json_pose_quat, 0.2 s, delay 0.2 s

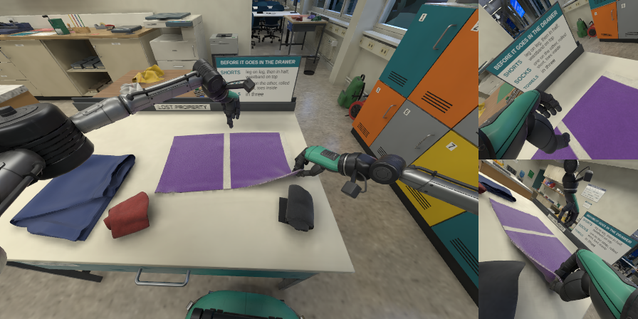R 521 -143 819, 20 32 -93, 66 66 37, 0, tips 18 37 125, 21 51 126, 5 46 125, -13 46 122, -28 49 110. L 690 87 894, 1 -5 -100, -98 19 -2, 45, tips 15 -17 124, 21 -76 125, 4 -77 125, -12 -77 121, -28 -79 109. Base. Head 6 36. Camera 172 9 1232, 68 8 -73, 10 -100 -2
{"right": {"position": [0.521, -0.143, 0.819], "rotation": [0.034, 0.370, 0.909, 0.188], "gripper": 0.000, "thumb": [0.018, 0.037, 0.125], "index": [0.021, 0.051, 0.126], "middle": [0.005, 0.046, 0.125], "ring": [-0.013, 0.046, 0.122], "little": [-0.028, 0.049, 0.110]}, "left": {"position": [0.690, 0.087, 0.894], "rotation": [0.012, 0.637, -0.771, 0.021], "gripper": 0.045, "thumb": [0.015, -0.017, 0.124], "index": [0.021, -0.076, 0.125], "middle": [0.004, -0.077, 0.125], "ring": [-0.012, -0.077, 0.121], "little": [-0.028, -0.079, 0.109]}, "base": [0.000, 0.000, 0.000], "head": [0.099, 0.620]}

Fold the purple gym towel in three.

{"right": {"thumb": [0.020, 0.075, 0.104], "index": [0.019, 0.028, 0.115], "middle": [0.005, 0.036, 0.119]}, "left": {"position": [0.723, 0.066, 0.879], "rotation": [0.001, 0.548, -0.836, 0.009], "index": [0.021, -0.076, 0.126], "middle": [0.004, -0.077, 0.126]}, "head": [0.097, 0.621]}
